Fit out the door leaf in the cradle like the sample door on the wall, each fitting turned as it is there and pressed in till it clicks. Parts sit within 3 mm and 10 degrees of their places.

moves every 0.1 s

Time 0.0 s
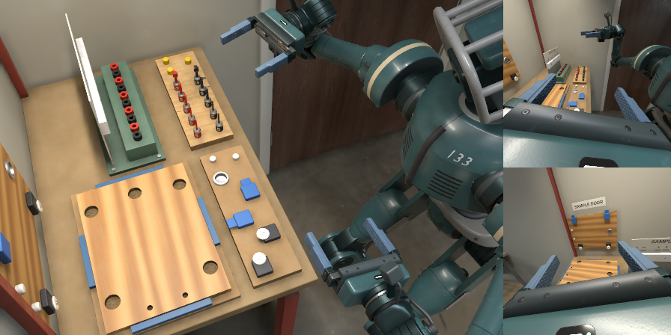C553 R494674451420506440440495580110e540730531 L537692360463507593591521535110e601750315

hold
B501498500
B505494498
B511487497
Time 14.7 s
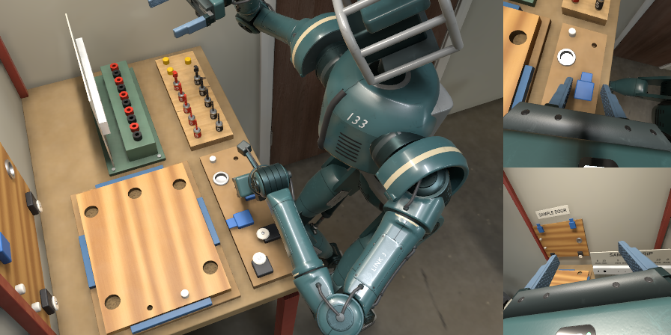C553 R451674483416506446445495584110e502730560 L499760433478580556594500535053e541734336

L500523500
L500521500
L500515500500500500460
L500508500500500500460
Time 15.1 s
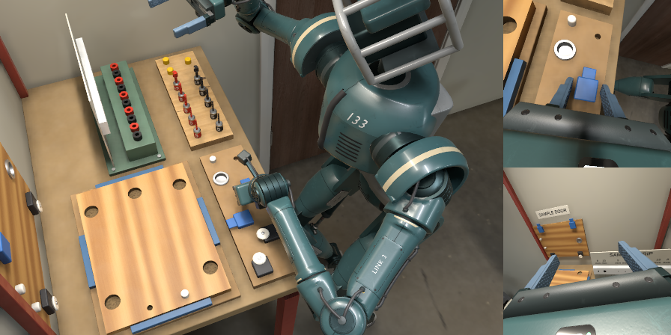C553 R452674483416506446445495584110e502730560 L499768433479580556594500535047e544738336

L500502500500500500460
L500500500500500500460
L500500500500500500490
L500500500500500500490
L500499500500499500490
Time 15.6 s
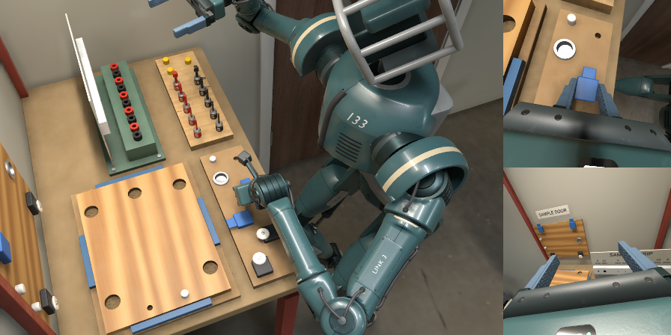C553 R452674483416506446445495584110e502730560 L499768433479580556594500535039e544739336

L500492500
L499483500
L498474499
L495471496500498500500
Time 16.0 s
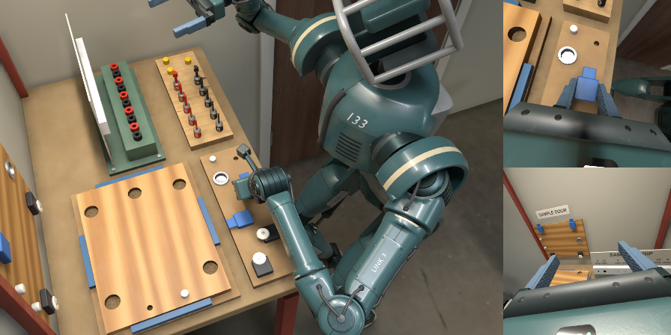C553 R452674483416506446445495584110e502730560 L498761433478580556593500536039e542736336

L485479487500491500500
L474489478500484500500e503489493
L464496470500479500500
L458499465500476500500
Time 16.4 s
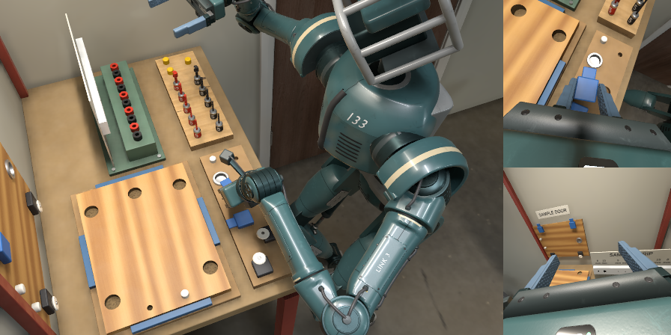C553 R452674483416506446445495584110e502730560 L486755422465580549581500558039e543731333

L457500463500474501500
L457500462500474501500
L457500462500474500500
L458500462500474500500
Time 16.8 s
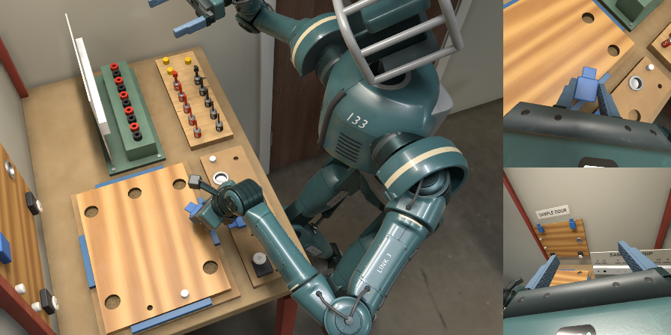C553 R452674483416506446445495584110e502730560 L467755406449580532553500585039e543730333

L458500463499474501500
L459500463500474501500
L459500462500474500500
L459500462500474500500
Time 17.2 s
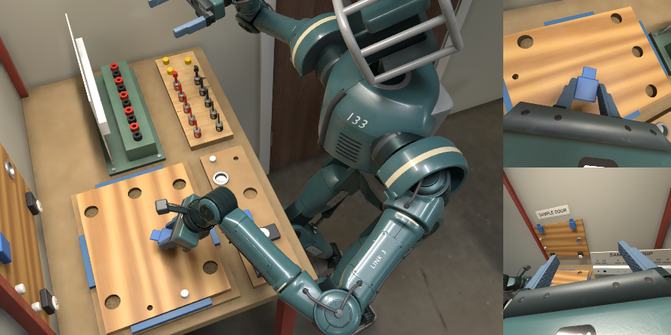C553 R452674483416506446445495584110e502729560 L449755390441580510517500599039e539729336

L459500462499475501500
L460501462499475501500
L462504463500475500500
L464506466500476500500
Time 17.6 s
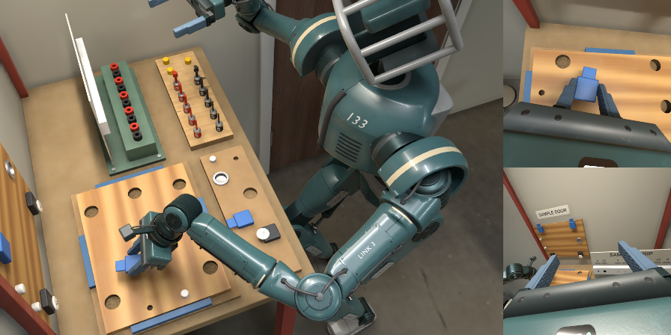C553 R452674483416506446445495584110e502729560 L432757374441580487479500598039e530727343

L472507474500481500500
L482505483499488501500
L492502492499495501500
hold
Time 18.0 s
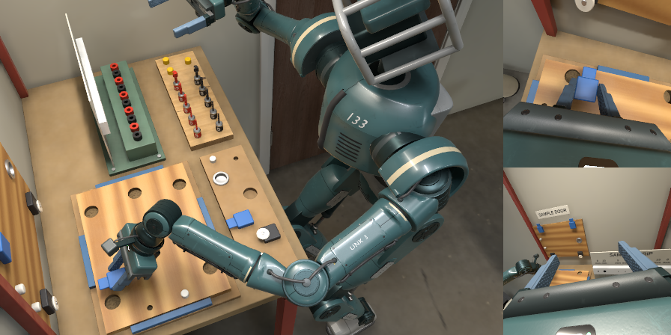C553 R452674483416506446445495584110e502729560 L425758367443579478465501594039e525726349

L500500500500500500500
hold
L500501499
L498502494
L495503488
